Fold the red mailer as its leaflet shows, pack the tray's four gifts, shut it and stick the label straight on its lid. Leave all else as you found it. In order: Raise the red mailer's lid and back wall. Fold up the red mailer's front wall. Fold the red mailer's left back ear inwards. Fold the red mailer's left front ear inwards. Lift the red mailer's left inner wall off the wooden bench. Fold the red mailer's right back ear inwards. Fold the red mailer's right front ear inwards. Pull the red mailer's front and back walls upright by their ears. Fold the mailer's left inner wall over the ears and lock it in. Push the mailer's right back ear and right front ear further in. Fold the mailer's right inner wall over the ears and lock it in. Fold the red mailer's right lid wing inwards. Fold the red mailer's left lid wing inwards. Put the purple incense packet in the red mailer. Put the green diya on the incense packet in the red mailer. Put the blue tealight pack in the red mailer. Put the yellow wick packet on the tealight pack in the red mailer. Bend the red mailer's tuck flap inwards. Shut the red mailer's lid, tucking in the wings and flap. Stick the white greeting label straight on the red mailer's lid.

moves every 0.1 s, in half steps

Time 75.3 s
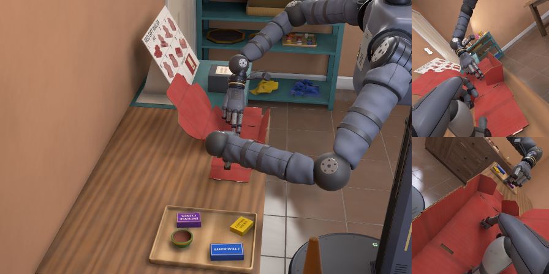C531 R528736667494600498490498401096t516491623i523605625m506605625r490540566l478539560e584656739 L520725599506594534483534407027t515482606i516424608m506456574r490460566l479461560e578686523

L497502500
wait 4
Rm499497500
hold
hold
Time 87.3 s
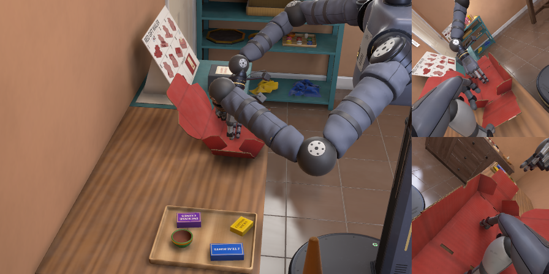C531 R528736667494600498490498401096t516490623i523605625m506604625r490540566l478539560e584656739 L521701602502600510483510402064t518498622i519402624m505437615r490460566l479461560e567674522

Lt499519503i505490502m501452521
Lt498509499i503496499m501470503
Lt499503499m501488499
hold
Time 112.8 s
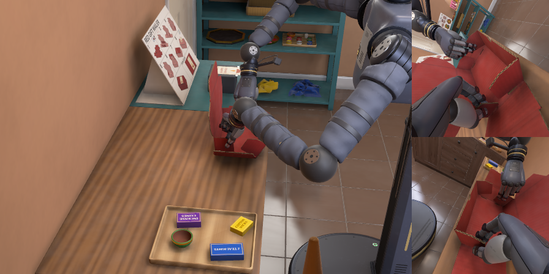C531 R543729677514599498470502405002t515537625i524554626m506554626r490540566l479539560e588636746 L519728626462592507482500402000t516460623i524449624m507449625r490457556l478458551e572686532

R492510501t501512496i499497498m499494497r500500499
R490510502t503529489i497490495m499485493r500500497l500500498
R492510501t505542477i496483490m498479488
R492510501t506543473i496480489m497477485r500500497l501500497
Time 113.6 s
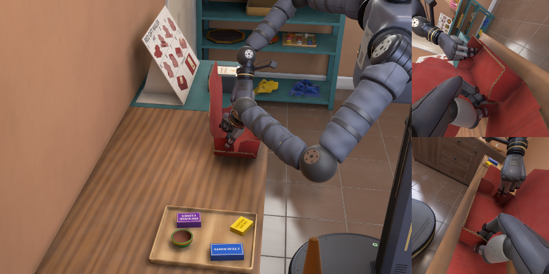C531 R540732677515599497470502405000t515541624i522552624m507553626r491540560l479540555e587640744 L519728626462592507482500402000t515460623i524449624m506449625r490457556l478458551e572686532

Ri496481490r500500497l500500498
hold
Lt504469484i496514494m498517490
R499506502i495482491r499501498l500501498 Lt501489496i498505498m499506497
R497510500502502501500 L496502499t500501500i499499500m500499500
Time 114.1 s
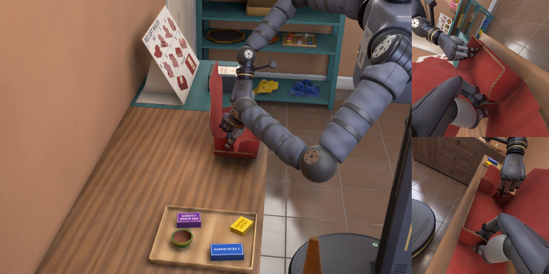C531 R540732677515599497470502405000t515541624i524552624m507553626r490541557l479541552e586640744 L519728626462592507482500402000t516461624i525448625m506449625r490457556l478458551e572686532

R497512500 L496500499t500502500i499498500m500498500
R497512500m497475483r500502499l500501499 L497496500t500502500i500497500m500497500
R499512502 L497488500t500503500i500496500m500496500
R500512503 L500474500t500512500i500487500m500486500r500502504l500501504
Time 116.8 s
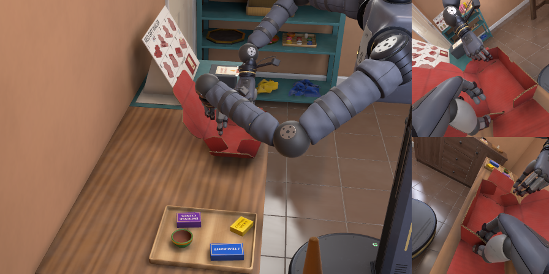C531 R542729676514599498472502404000t516540625i524553625m506551625r490543556l478542551e588638746 L513713625510599499485500401031t515476625i524430625m506430625r490460566l479461559e556676545

R506496499 L490506500497500482500t500501500
Rt502521491i498492497
L501500498500500500500
hold
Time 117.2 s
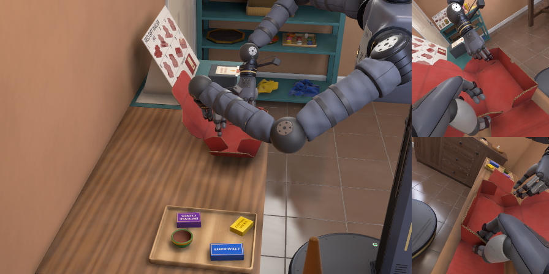C531 R543729676514599498472502404000t516540625i523554625m506551625r490543556l478542551e588638746 L513714625516599498485500401032t515476625i523430625m506429625r490460566l478461560e554675549

Rt501521492m499487492 Lt500499500m500501500
L496512499500504500500i500501500
L490530497500508497500
L490544497500508497500
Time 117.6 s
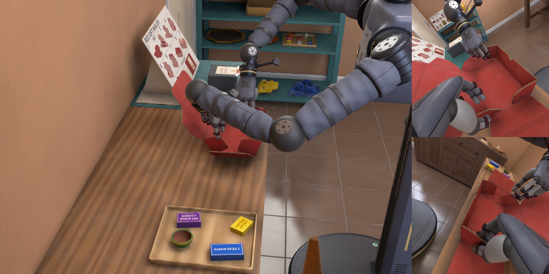C531 R543729676514599498472502404000t515539625i523553625m505551625r490543556l478542551e588638746 L511718625517599497481500402030t515476625i523431625m506430625r490460566l478461560e554675551

L494550498
L500538500
L501516498
hold
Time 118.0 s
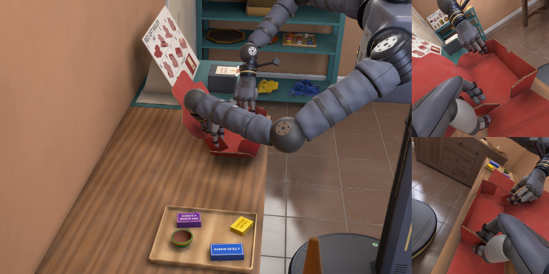C531 R543729676514599498472502404000t515539625i523553625m505551625r490543556l478542551e588638746 L511724624517599497480500402030t515476625i523431625m506430625r490460566l478461560e555677553

L500500500
Lt500499500m500501500
Lt500495500i500505500m500505500
hold
Rt500520492i499493497 L500500503t500495500i500505500m500505500
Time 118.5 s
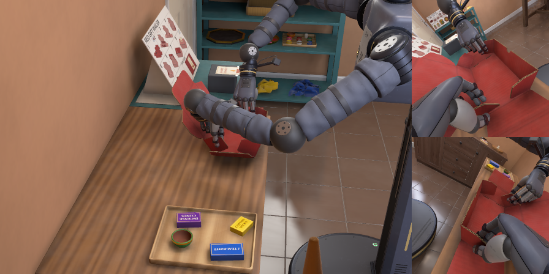C531 R543729676514599498472502404000t515539625i523553625m505551625r490543556l478542551e588638746 L511725625517599497480500402022t515471625i523435625m506435625r490460566l478461560e555677553

Lt500495500i500505500m500505500
L500498503i500505500m500505500
Lt499495500i500505500m500505500
L502500501t499495500i500505500m500505500
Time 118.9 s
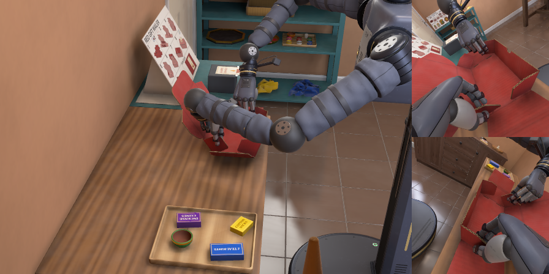C531 R543729676514599498472502404000t515539625i523553625m505551625r490543556l478542551e588638746 L511724625517599497480500402010t515466625i523441625m506441625r490460566l478461560e555677553

L502500501t500495500i500505500m500505500
L500500503t500495500i500505500m500505500
L500500503t500495500i500506500m500505500
L507502501501500508500i500505500m500505500
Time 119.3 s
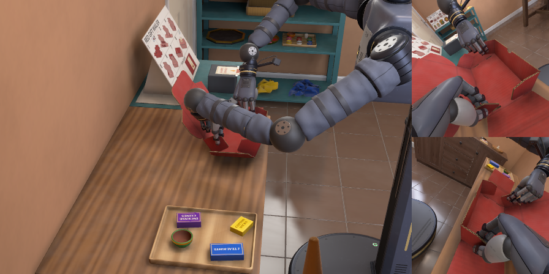C531 R542729676514599498472502404000t515539625i523553625m505551625r490543556l478542551e588638746 L511724626516599497480500402001t515462625i524447626m506446626r490460566l478461560e555677554

L517504498504500521500t502482492i498508496m499508495r500500498l501500499
L522506495505500529500t505466482i496514492m498514490r500500497l501500497
L522508495506500533500t507457472i495519488m498519486r500500497
L522508495506500533500t506459474m497519488r500500497l501500497
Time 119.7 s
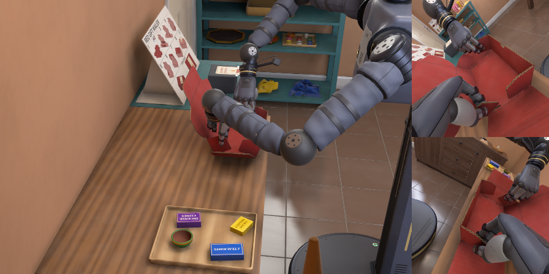C531 R543729676514599498472502404000t515539625i523553625m505551625r490543556l478542551e588638746 L515726625493600501480500402000t516458624i523447625m508447624r490460563l479461557e561681544

L521508496506500533500i496521489m495520488r500500497l501500497
L519510495506500533500t506460475r500500497
L519512495506500533500r500500497l500500498e537510458
L518514497506500533500r500500497l500500498
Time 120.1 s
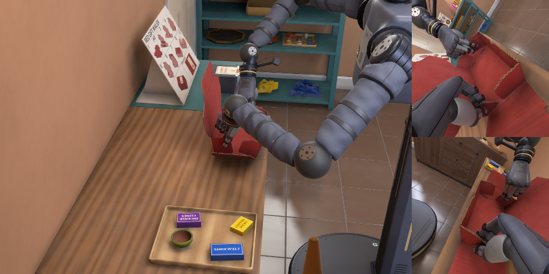C531 R543729676514599498472502404000t515539625i523553625m505551625r490543556l478542551e588638746 L518728624468595506481500402000t515458624i523447625m507447625r490460560l479461554e569684534

Rt499521492 L518516497506500531500
L513512497505500522500r500499498l500499498
L506506499501500511500
hold
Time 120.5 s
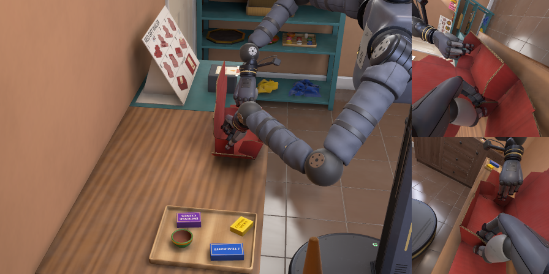C531 R543729676514599498472502404000t514539625i523553625m505551625r490543556l478542551e588638746 L520729624455589509481500402000t515458624i523447625m507447625r491460558l479460552e575687529

Lr499499499l500499499
hold
R500500500501510498500t502533484i497486494m499482489l500500501
R503500500503528497500t505542474i496481490m499477484 Lr500498499l500499499
R503500503502534494500t505543473
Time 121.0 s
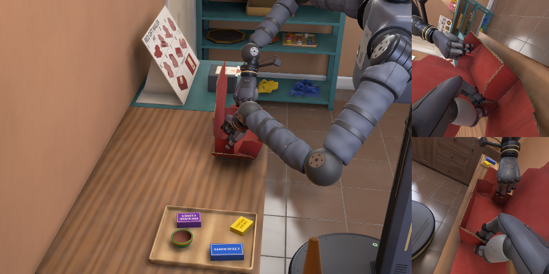C531 R543729676515599498463503407000t515540625i523552625m506551625r490543556l478542551e588636746 L520729624455589509481500402000t515458624i523447625m507447625r490458557l478459551e575687530

R501502506503528493500t505543473e505494504
R496506505502518491500
R493508505500510490500l500500499e500514500
R490508502500506490500e495516496 Le498500499
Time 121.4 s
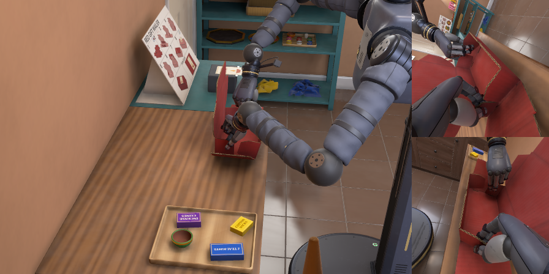C531 R543730677520598496449507414000t514540625i521551624m506551625r490543556l478542551e589637747 L520729624455589509481500402000t515458624i523447625m507447625r490457556l478458550e575687529

R492508501501502493500
R492508501
R496510502i498484492m497476483l501500500
R496506499
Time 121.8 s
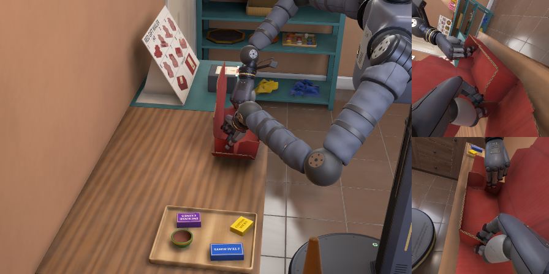C531 R541732677524597496449508414000t514540624i522551624m506551625r490543556l478542550e588639746 L519729624455589508481500402000t515458624i523447625m507447625r490457556l478458550e574687529

R497504500
hold
hold
R498506499 L500500500t504470485i497516493m498515492
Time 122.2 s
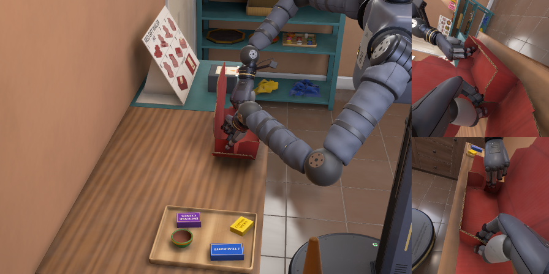C531 R541732677523597496449508414000t514540624i523551624m507551625r490543556l478542550e588639746 L520729624455589508481500402000t515458624i523447625m507447625r490457556l478458550e574687529

R496508499 L500498500t501491497i499505498m499505498
L500496500t500501500i500499500m500499500
L497492500t500502500i500498500m500498500
L497484500t500502500i500497500m500496500
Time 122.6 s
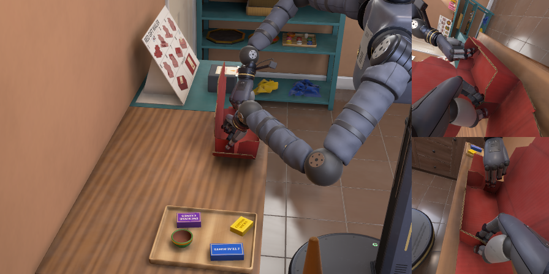C531 R540732677523597496449508415000t514540624i523551624m507552625r490543556l478542550e588639745 L520728624455589508481500402001t515461624i523445625m507446625r490457556l478458550e574686529

L498474499t500503500i500496500m500495500
L498456499t500513500i500487500m500487500r500501502l500501501
L497442500t500520500i500481500m500481500r500502506l501502505
L499438502m500484500r500501505l501503505
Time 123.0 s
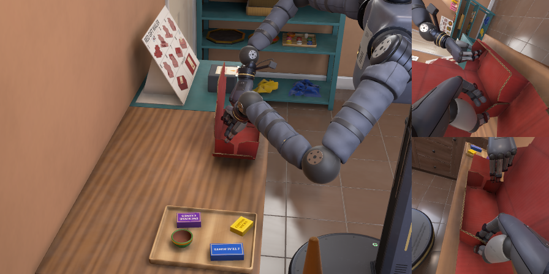C531 R540732677523597496449508415000t514540624i523551624m507551625r490543556l478542550e588639745 L520719624455589508481500402026t515473624i523432625m507433625r490458558l478459552e572684528

Ri497485493 L500444500r500501503l501501506
L500466500r500502503
L499488502i501499500r500502503l500500503
Lr500501503
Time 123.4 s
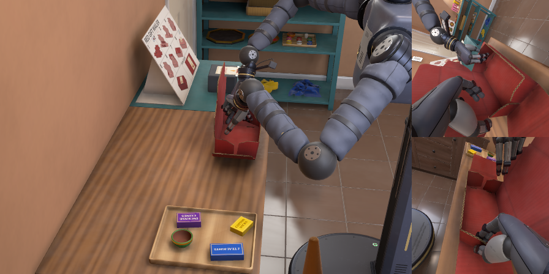C531 R540732677523597496449508415000t514540624i523551624m507551625r490543556l478542550e588639745 L520711624455589508481500402044t515483624i523424625m507424625r490461563l479461558e570681528

Ll500500501
L498502499l500500501
Rt507543474m497475482 Lr500499501
L500500477500500490500r500499501
L502496437500498472500
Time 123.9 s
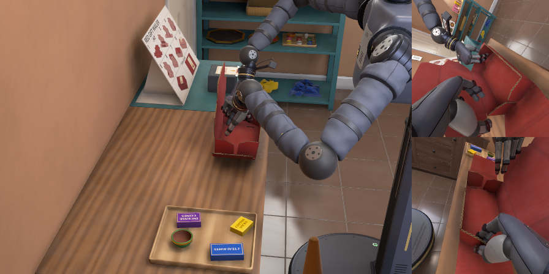C531 R540732677523597495449508415000t514540625i523551624m506551625r490543556l478542550e588639745 L520711620461592508481501402044t515483624i524424625m507424625r490460566l478461560e570680527

L500494410500498462500
L501494403500498459500
L503494404498498458500
L503496404498498458500
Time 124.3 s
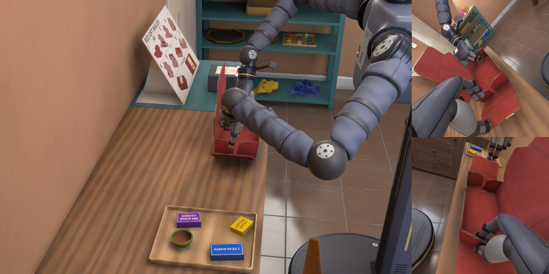C531 R540732677523597496449508414000t514540625i523551624m506551625r490543556l478542550e588640745 L522710599491599507484506402044t515483624i524424625m507424625r490460566l478461560e573673517

L498504406499498469500
L491516406503500484500
L492530427504500495500
L495542465506500499500
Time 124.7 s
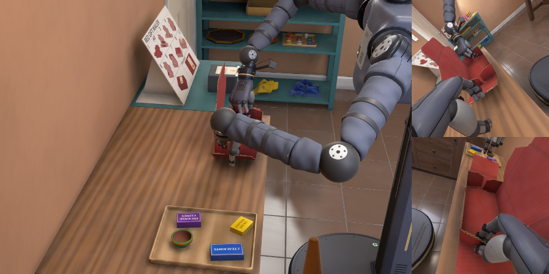C531 R540732677523597496449508415000t514540625i523551624m506551625r490543556l478542550e588640745 L521714582501600510485510402044t515483624i524424625m507424625r490460566l478461560e578670511

L498542496508500499500
L499532514508500499500
L501516524507500498500
L505498535507500498500
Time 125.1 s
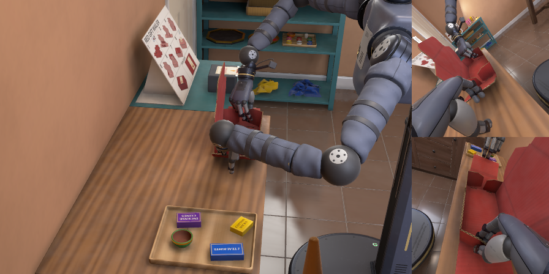C531 R540732677523597496449508414000t514540625i522551624m506551625r490543556l478542550e588640745 L521719585502599516485517402041t515483624i524425625m507429624r490460566l478461560e579674512

R500508500 L508482548506500499500
R497510500502498501500 L511470560504500498500m500492502
Rt507544473i497487493m497474481 L510466567503502500500i500496501m500491503
R497510500 L510468570501502498500m500491503
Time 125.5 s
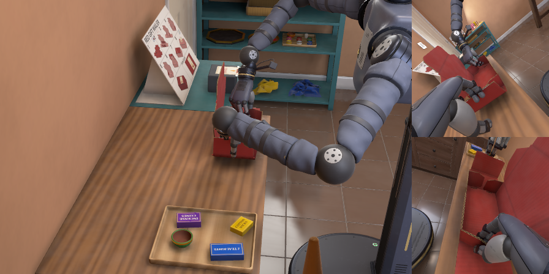C531 R540732677521598496449508414000t514540624i519551624m506551625r490543556l478542550e588640745 L523712597502598520485520403044t515483624i524423626m506425625r490460566l478461560e577675515

R497510500501498498500 L509476572504500498500m500493502
R498508499i501485493 L509484574511500499500i500501500m500495501
L509496572517500498500m500498500
L509504569518500497500
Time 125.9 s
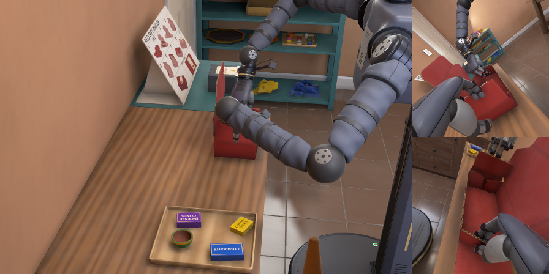C531 R539732677521598496449507414000t515540625i527550624m506551625r490543555l478542550e588640745 L526709613504595530486530406047t515483624i524424626m506419626r490460566l478461560e573679522

Ri495489495l500500501 L508510557513500497500m500501500e493520528
L505516542506500499500m500502500
L502522530504500498500m500502499
Ri495487494 L501528524507500498500m500502499
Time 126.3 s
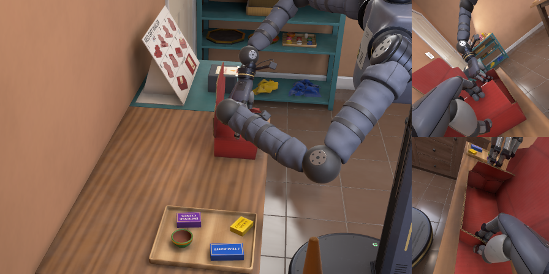C531 R540732677521598496450508414000t515540625i525551624m506551625r490543556l478541550e588640745 L527712622506593535486536408045t515483624i524424626m506422626r490460566l478461560e572683527

L502532517508500499500
L502534514511500499500m500501500
L499532507514500498500m500501500
L499530504514500498500
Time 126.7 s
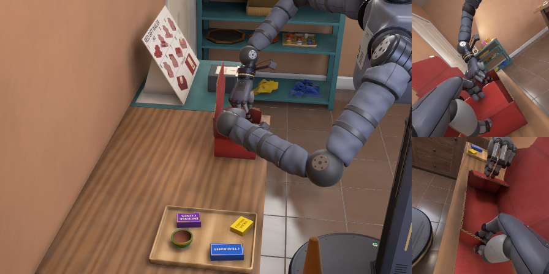C531 R540732677521598496450508414000t514540625i524551624m506551625r490543556l478541550e588640745 L528719625507590544486544411045t515483624i524423626m506423625r490460566l478461560e575688530

L499528502511500499500i500500499
L497526500506500499500m500501500
L498520499503500500500m500502500
hold
